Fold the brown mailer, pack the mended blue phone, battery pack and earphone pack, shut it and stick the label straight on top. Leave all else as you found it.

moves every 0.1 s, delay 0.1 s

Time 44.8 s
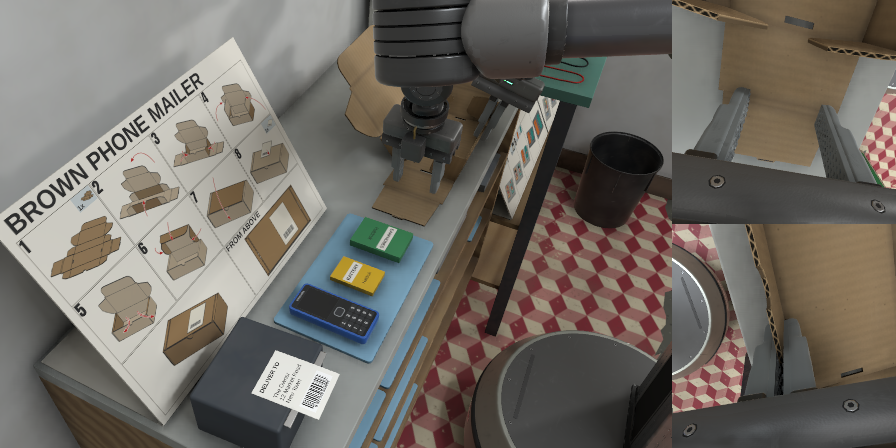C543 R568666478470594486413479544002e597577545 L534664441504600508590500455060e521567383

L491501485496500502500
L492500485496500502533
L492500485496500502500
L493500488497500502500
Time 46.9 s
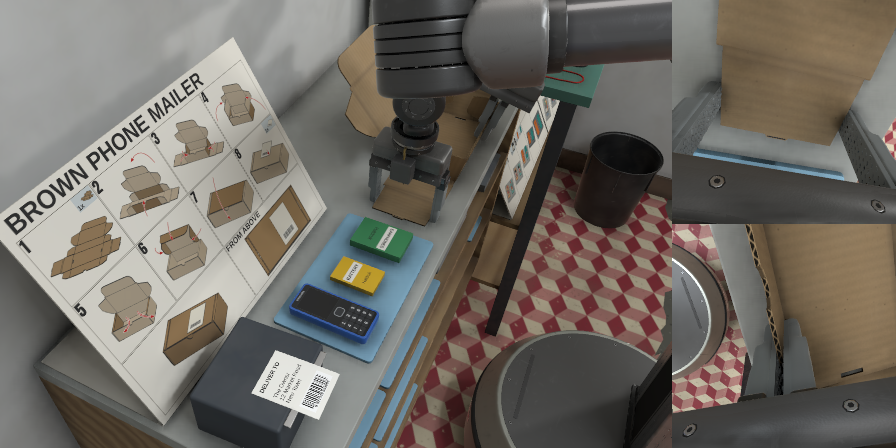C543 R568666478470594486413479544002e597577545 L530670433500600500590500455094e521569381

L505463512e498474509
L509465517e499473513
L512468522e501478520
L513473525
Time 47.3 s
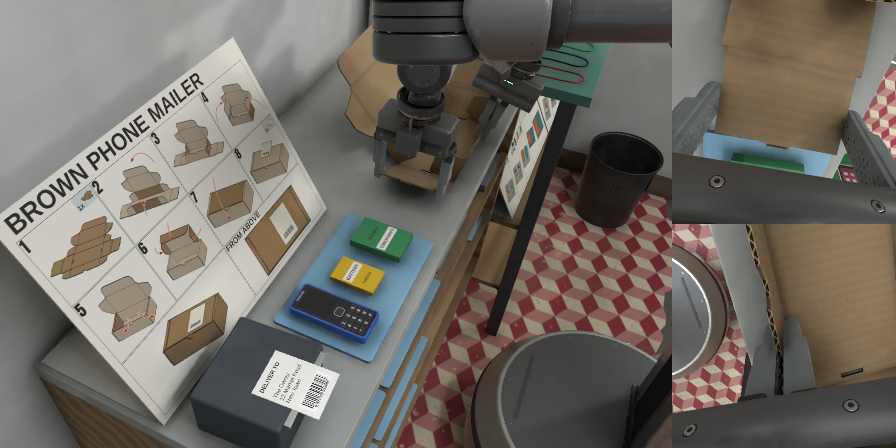C543 R568666478470594486413479544002e597577545 L532657436500600500590500455094e520560384

L515477530e505482529
L515483530e506480531
L510490520e506485522
L504495509501500500516
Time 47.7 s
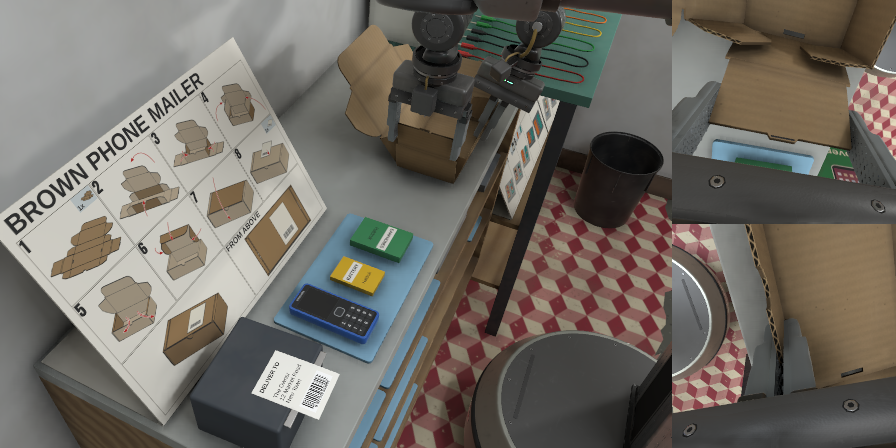C543 R568666477469594485413479544002e598577546 L537648447500600500590500456094e522553395

L501498501
hold
hold
L499498498501500499500
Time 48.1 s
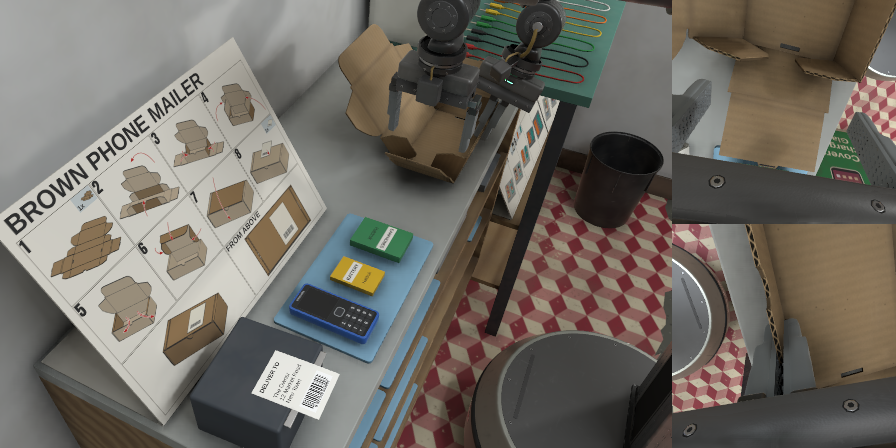C543 R568666478470594486413479544002e597577545 L538647450499600500590501455110e523551397

L495488494505499495500
L490476488511497490500
L487473487514494488500
L486477489514492487500
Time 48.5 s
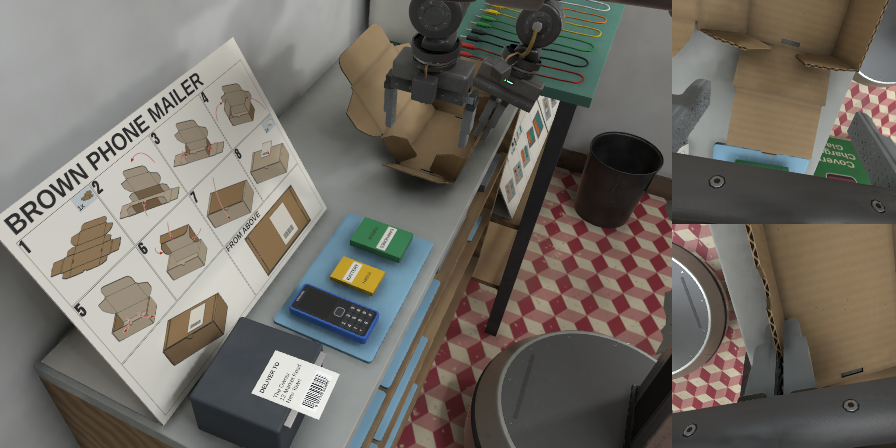C543 R568666478470594486413479544002e597577545 L537642448506600507590498457110e521550387

L486486497511491486500
L485493505509489486500
L486499511508488486500
L486501512507487486500
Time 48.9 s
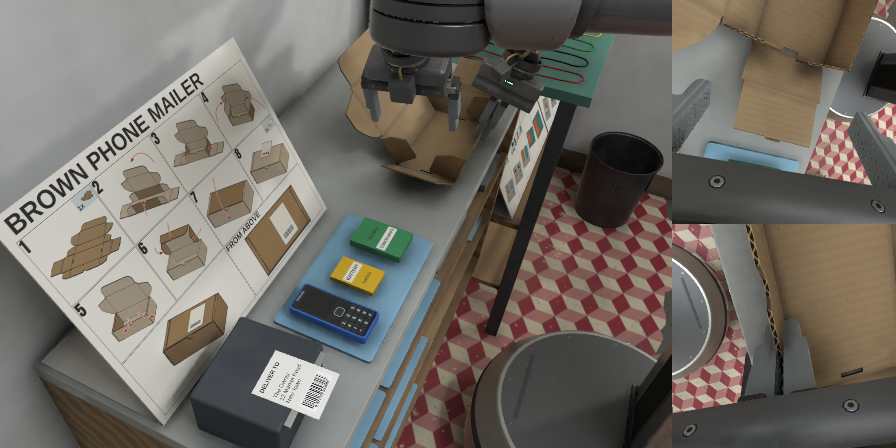C543 R568666477470594486413479544002e597577545 L531635445522594525594487468110e519552369

L486502511506488486500
L486502510506488485500
L486502512505488485500
L485502512505488484500
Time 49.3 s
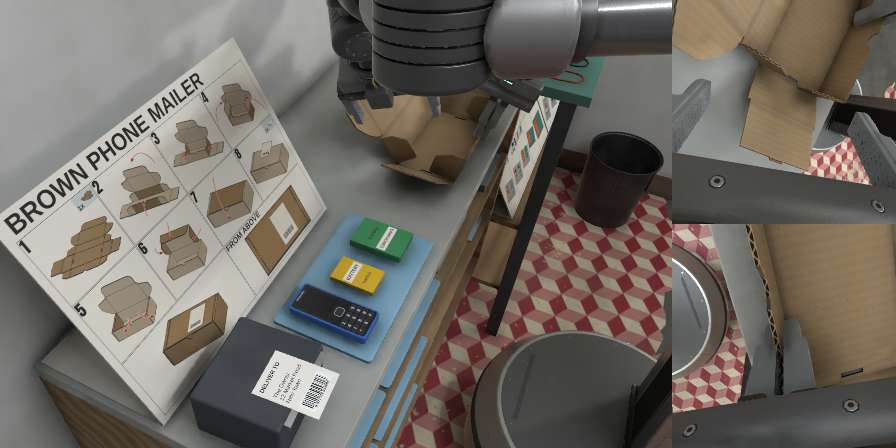C543 R568666478470594486413479544002e597577545 L525636450535585539594470482110e520558366

L486502512505489484500
R500500500499500498500 L487503511504489484500
R499501500497500493500 L490506511505490484500
R499501501494500487500 L494510512506489485500
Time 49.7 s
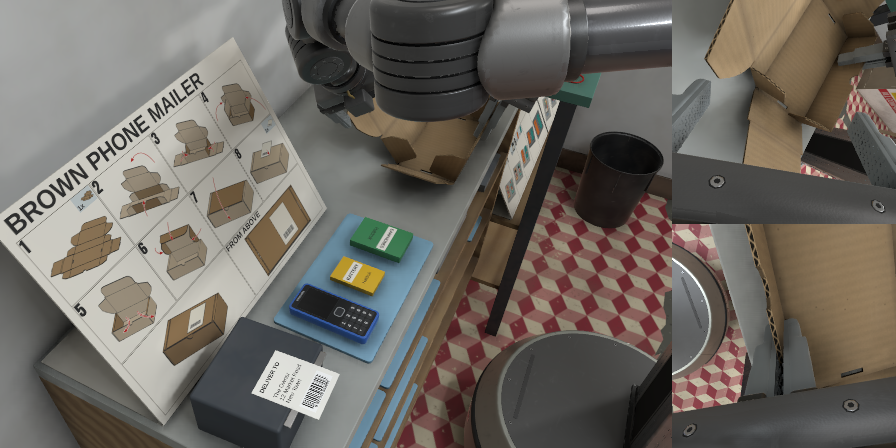C543 R568666478470594486413479544002e597577545 L519637455546573550586450494110e520565369

R499500501492500484500 L504517514507489487500
R499500501492500484500 L514524516507490490500
R499500500495500490500 L523527522506493495500
L528525526504497500500e508527504
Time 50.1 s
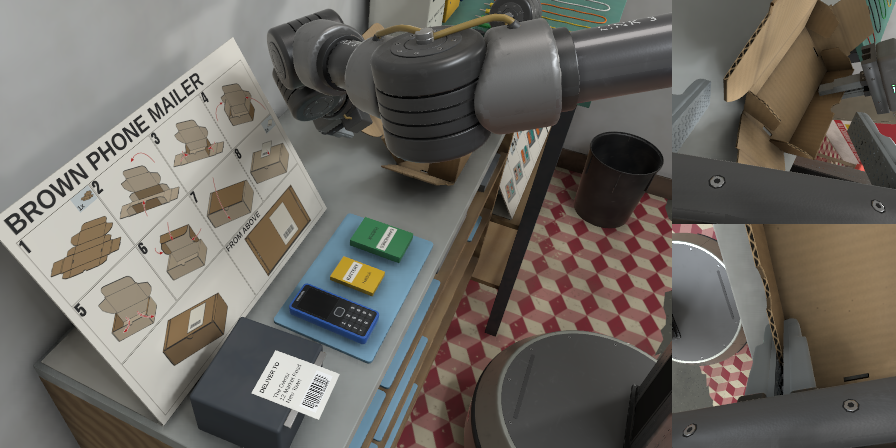C543 R567666478489597476411501545002e598576546 L520643460551559563576434501110e523577369

L526515519506501507500e506516495
L520505505509503513500
L515499494512505515500
L513497489514507514500
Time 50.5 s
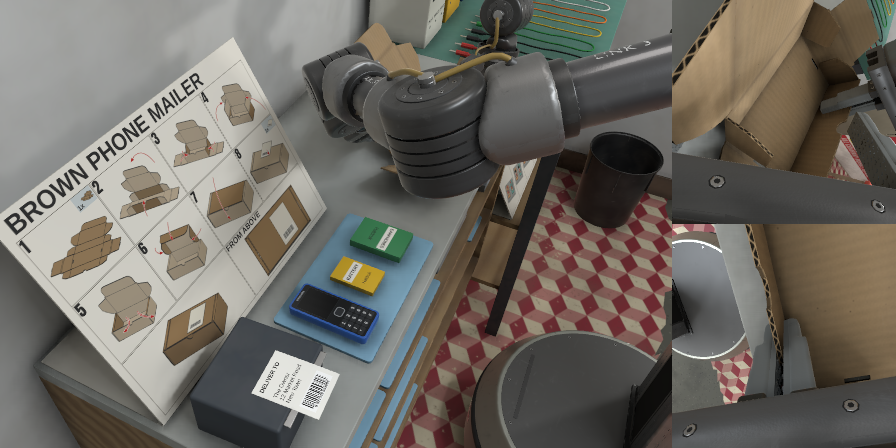C543 R567666478492596475411504545002e597575546 L530650468546557568580440496110e525586366

L512499488513509513500
L512499489512510513500
L512498490512510513500
L512498489512511513500
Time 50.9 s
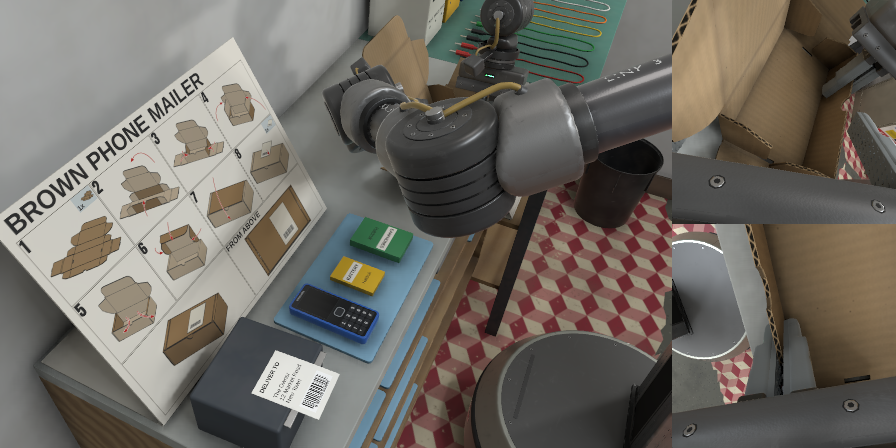C543 R567666478492596475411504545002e597575546 L535649463544553573588460476110e527587357

L511501488511510514500
L511503489510509515500
L512506490509506516500
L512508493508504516500e504502486
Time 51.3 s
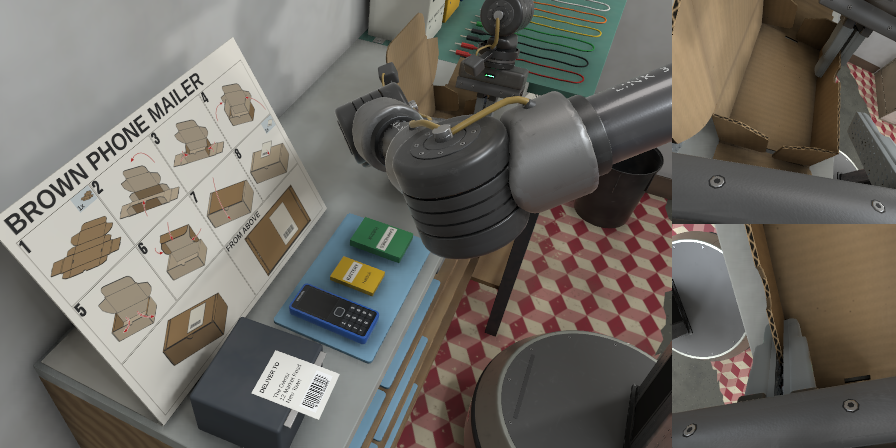C543 R567666478492596475411504544002e597575546 L539650459544550575590483459110e528588351

L508516496503502511500
L503523499498502505500
L500527501494501502500
L499527503491501502500
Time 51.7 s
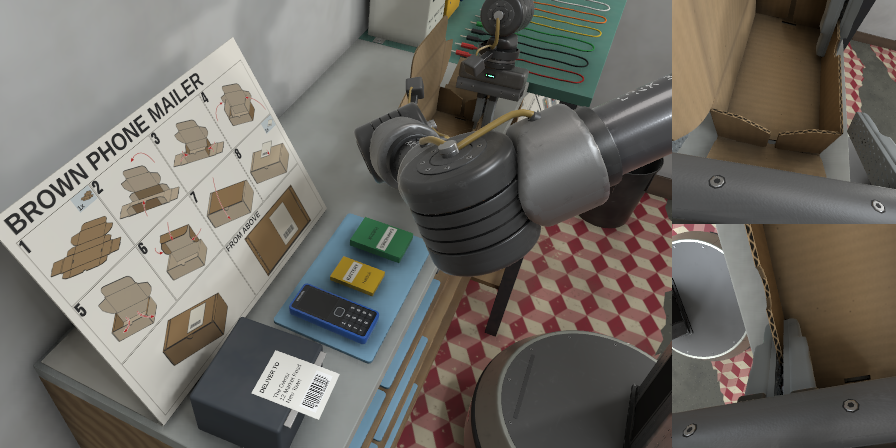C543 R567666478492596475411504545002e597576546 L543656457539552576589500455110e529590349

L500525504490501502500
L501521505490502501500
R500500500500500499500 L501513504493501501500
hold
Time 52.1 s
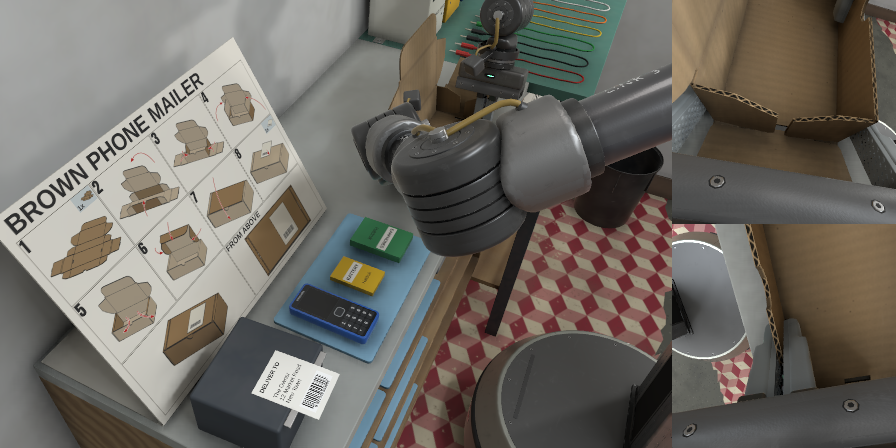C543 R567666478492596475411504544002e598576546 L543666458539562568588496454110e528591356

L502502500
R500500499 L502501500500501499490
L502501500500501499492
hold
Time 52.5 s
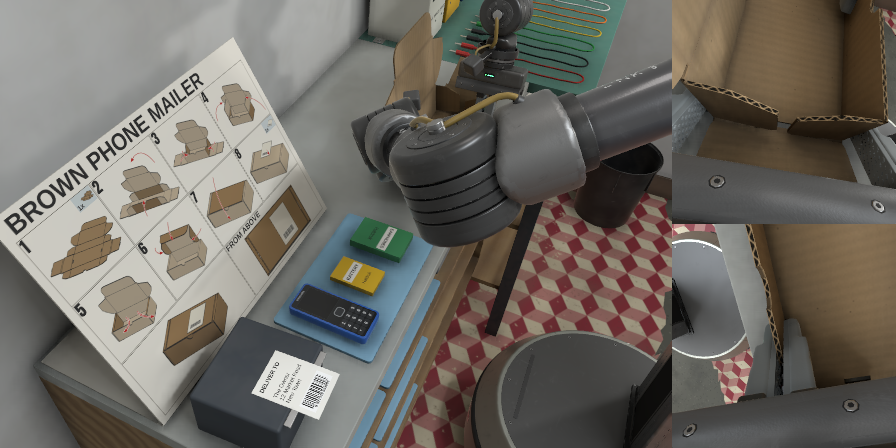C543 R567666478492596475411505545002e598576547 L542667458538564566588495453110e528591358

hold
L500501501500500500494
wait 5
R500500500500500500522
hold
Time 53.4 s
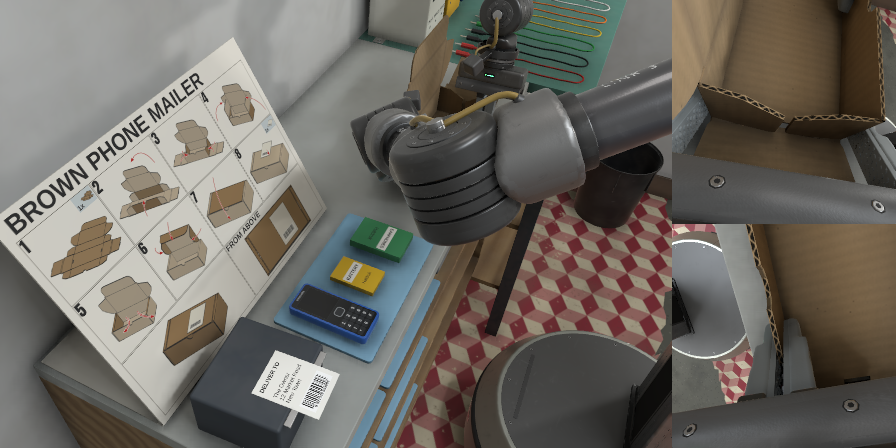C543 R567666478492596475411505545002e598576546 L543667458539564566588495453105e528591358

hold
hold
hold
hold
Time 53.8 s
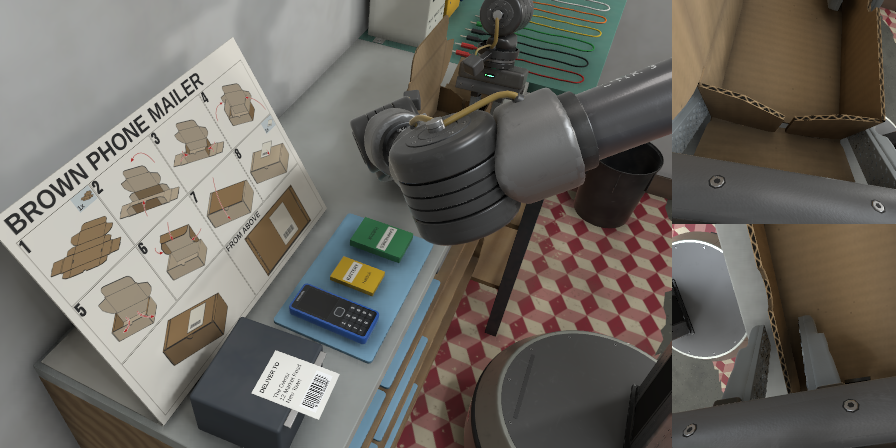C543 R567666478492596475411505545024e598576546 L543667458539564566588495453105e528591358

R501488502501498501500
R503466505502496504500e500472509
R504454512502492507500
R506459520502487509500
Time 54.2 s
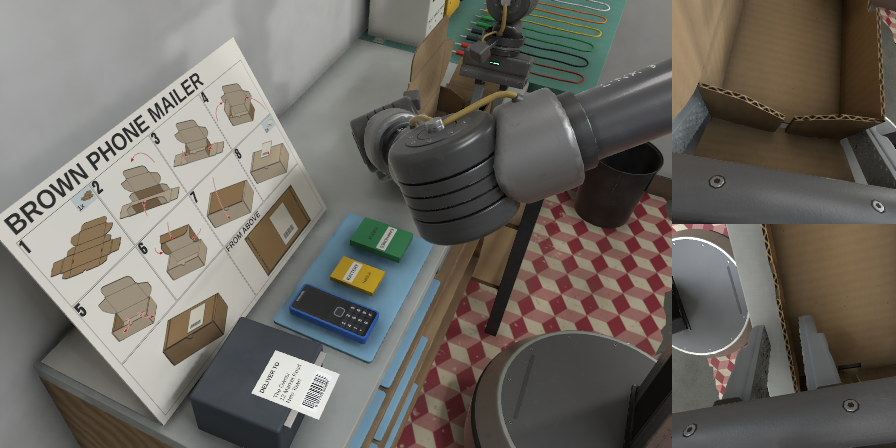C543 R568657479490596476409501541024e597571548 L543667458539564566588495453105e528591358

R508472528502484509503
R509481532501482510500
R509486532501482510500
R508488532501482510500
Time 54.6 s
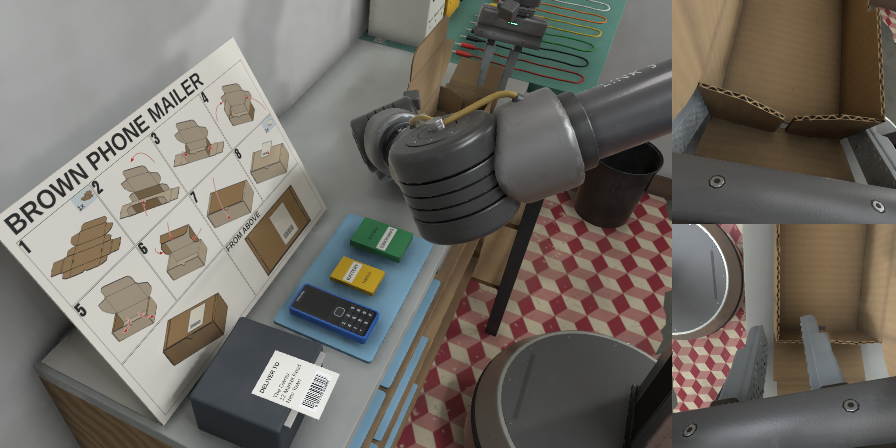C543 R571646490482595475403487520027e606561559 L543667458539564566588495453105e528591358

R508489531501482510500
R509492532502482510500e540495526
R510495531503483510503e540496524
R511498532503483511500e543498522
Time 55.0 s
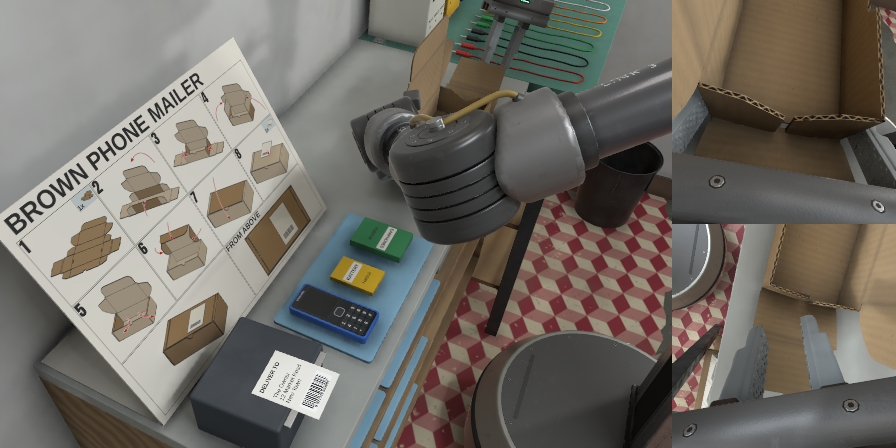C543 R575642503475593472404473494027e622559570 L543667458539564566588495453105e528591358

R512501531503483511500
R512501532504483511500
R512502531505483511500
R510504528505483511500
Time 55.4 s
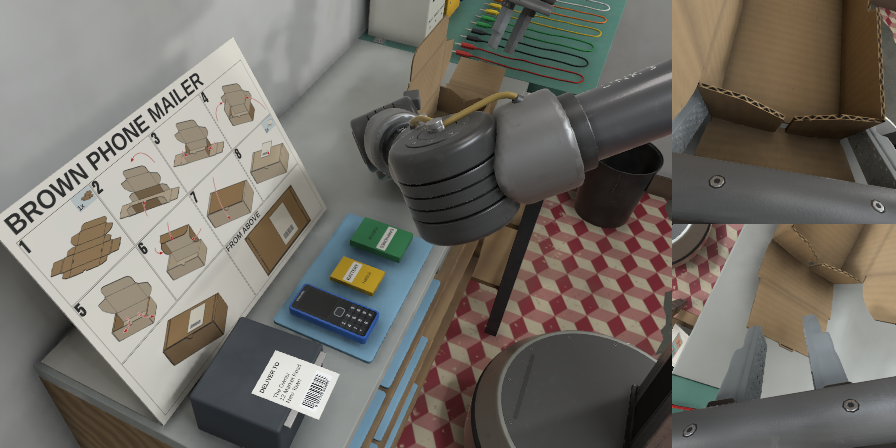C543 R579642516468590470413459471030e639559579 L543667458539564566588495453105e528591358

R509509524504483511500
R508514519504483511500
R507518516505483511500
R505520513505483511500
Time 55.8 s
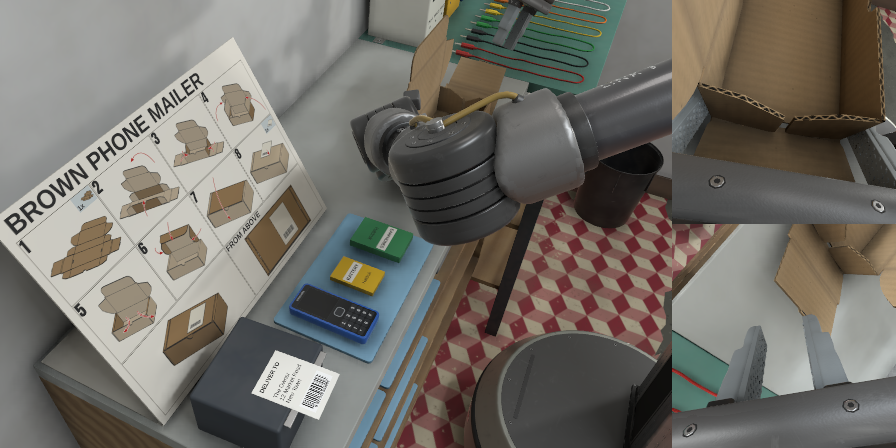C543 R583646525462586467430450449030e654562582 L543667458539564566588495453105e528591358

R504522510506484511500
R503524506507484511500
R501526502509484510500e500511498
R499528498510484509500
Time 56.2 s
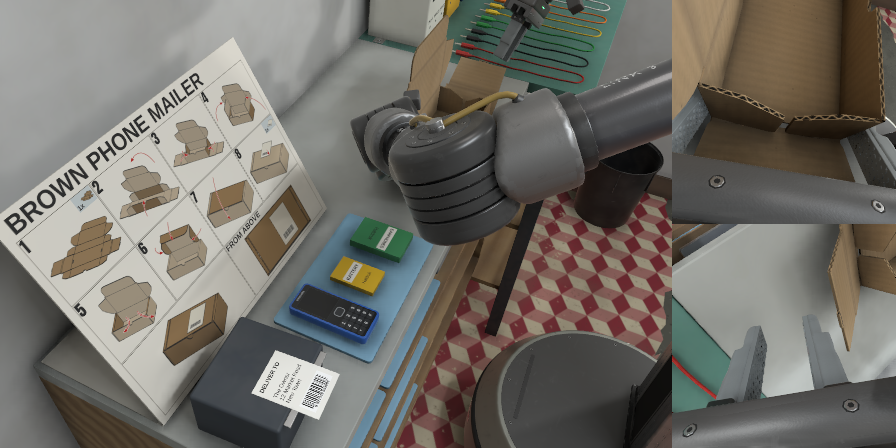C543 R584656529457583465453446430030e661567582 L543667458539564566588495453105e528591358

R495523491508488507500
R491513481
R487499475501499501508
R487488475
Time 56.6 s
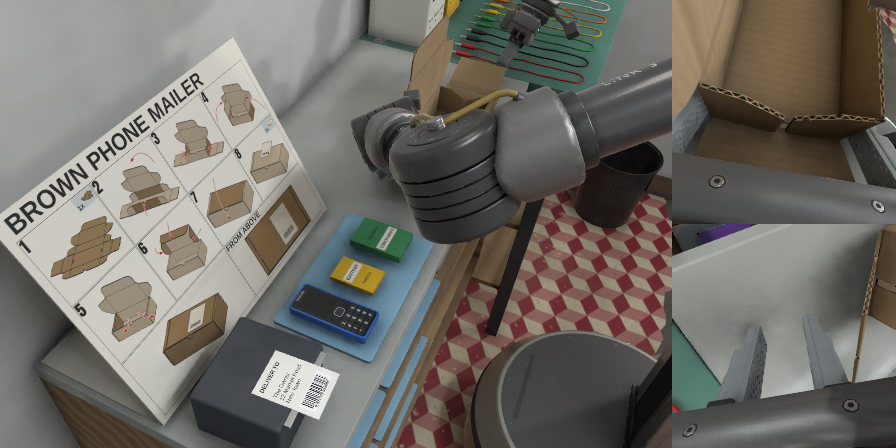C543 R582663524456583466467450420030e656573581 L543667458539564566588495453105e528591358

R488483478498500501513
R489481479496499502500
R489481478494499503507
R488482476493499504500
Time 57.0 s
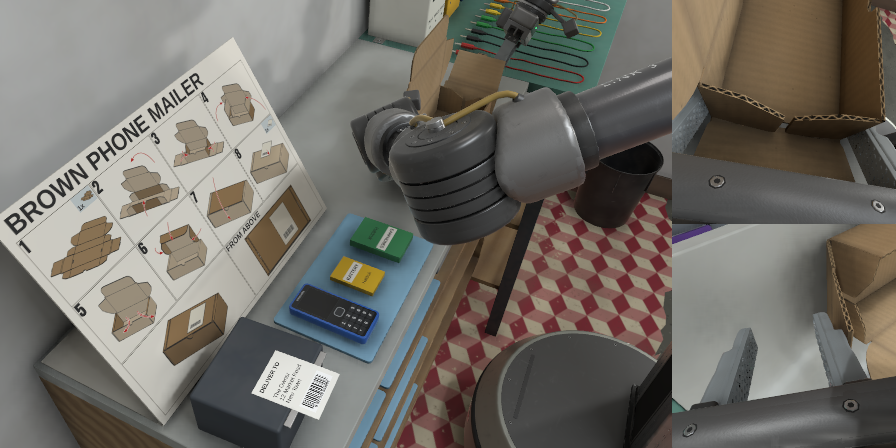C543 R577656515454581463468447422052e650573580 L543667458539564566588495453105e528591358

R487486475492499505503e492502498
R487489474492499505500e490504497
R487492473493499504500e487507495 L500501500500499500510
R487496473495499502500e484511493 L500502500500498501500
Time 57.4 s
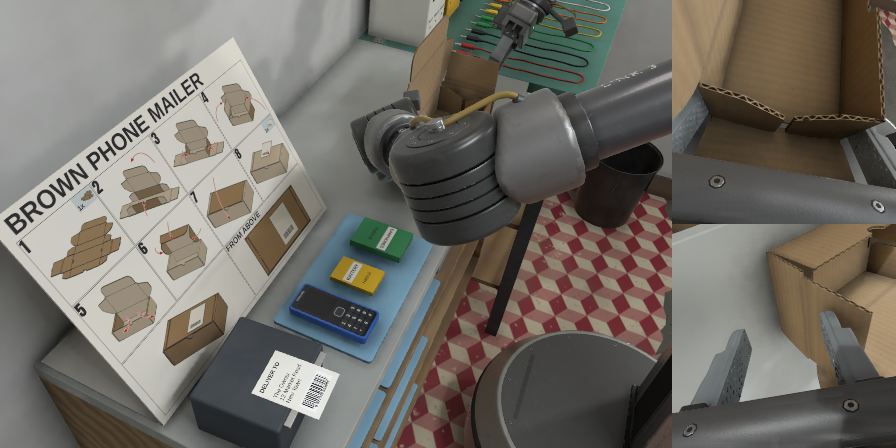C543 R572651504450574455473437427056e646573579 L543667458539564566588495453105e528591358

R486501473498499501495e476511489 L500503500500498502500
R487507474502500499500 L500502501500499502496
R490511478508501496493
R494514488513502492500
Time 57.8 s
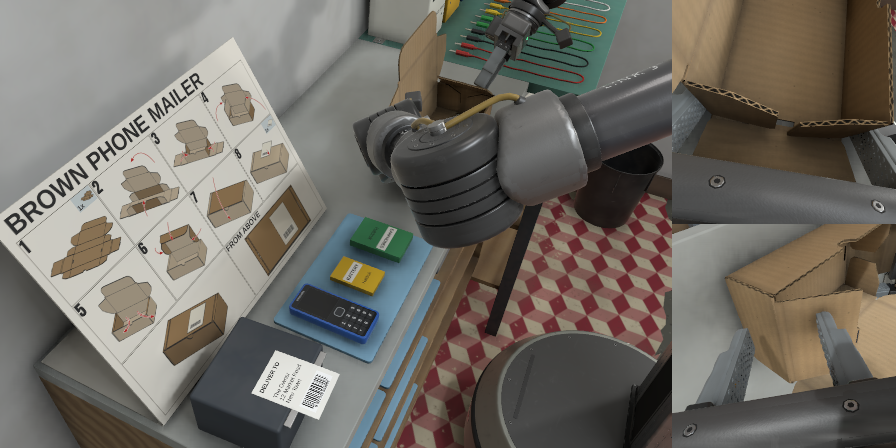C543 R567652494450573454473436428046e637577575 L543667458537565567589497454108e528591358

R497514495517502490497
R499514499519503490500
R499514499519503490496
R499514501519503490500
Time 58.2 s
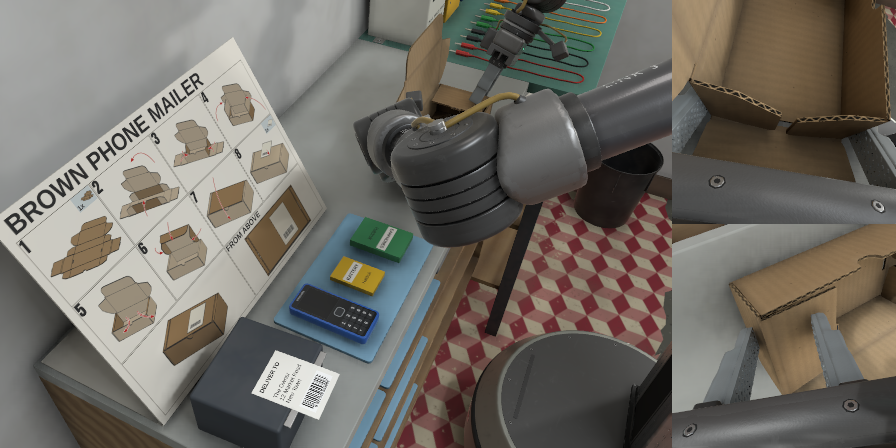C543 R566657492459588474464458417040e619573566 L543667458537565566589497454107e528591358

R499514501519502491494
R499516502519502491500e451489450
R500517502519503491490
R500515504518503491489
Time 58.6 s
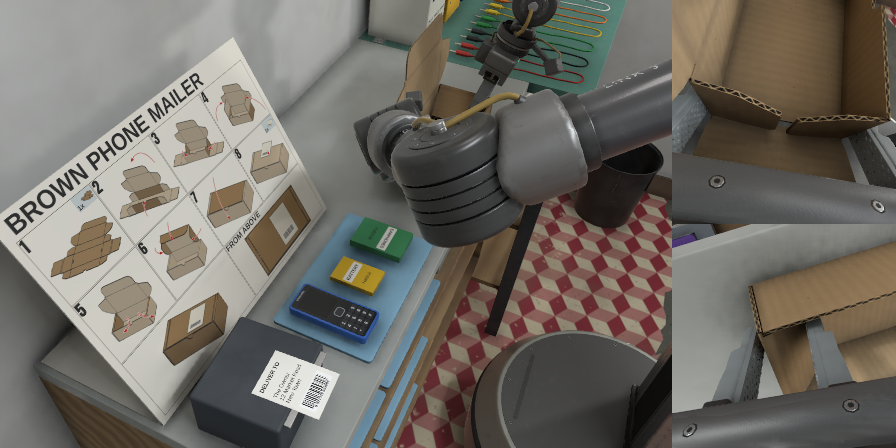C543 R566662493471596500458487410028e598568550 L543667458537565566589497454107e528591358

R501509504512502494490
R501501506503501498487
R502497507498500501490
R502496506499500501490
